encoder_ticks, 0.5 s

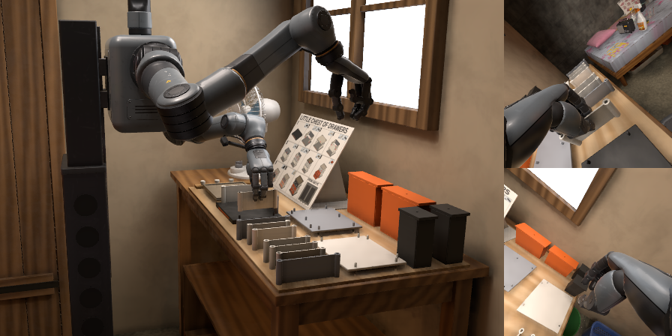R joints -6 73 27 129 71 -84 29, 480 -399 1121, 0 0 -100, 100 0 0, 19, tips 16 29 124, 25 64 124, 6 65 125, -13 40 67. L joints 23 32 -57 123 51 -64 -20, 363 -76 849, 0 -8 -100, 2 100 -8, 0, tips 16 -42 124, 24 -55 125, 6 -55 124, -13 -40 61. Torso joints 675. Base. Camera -106 -1544 1262, 29 93 -21, 96 -29 1
1982,2881,2353,3521,2855,1087,2380,19,16,29,124,25,64,124,6,65,125,-13,40,67,2315,2410,1402,3445,2627,1320,1824,0,16,-42,124,24,-55,125,6,-55,124,-13,-40,61,675,0,0,2048

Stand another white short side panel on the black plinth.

1982,2882,2353,3522,2854,1087,2381,20,16,29,124,25,64,124,6,64,125,-13,40,67,2295,2457,1424,3447,2669,1339,1777,0,21,-68,112,23,-41,119,6,-43,119,-13,-40,58,675,0,0,2048
